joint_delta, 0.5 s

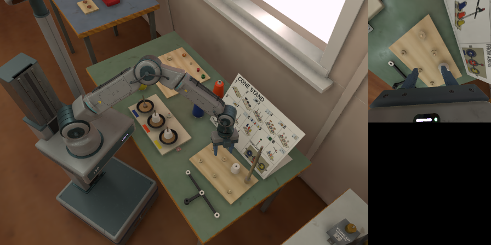R joints -54 56 -37 77 26 54 64, 605 302 115, 11 -13 -99, 74 67 0, 59. Torso joints 496. Base. Camera 787 -326 1236, -30 49 -82, 85 52 0

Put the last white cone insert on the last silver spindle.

R588610514309498546504500 B500500500
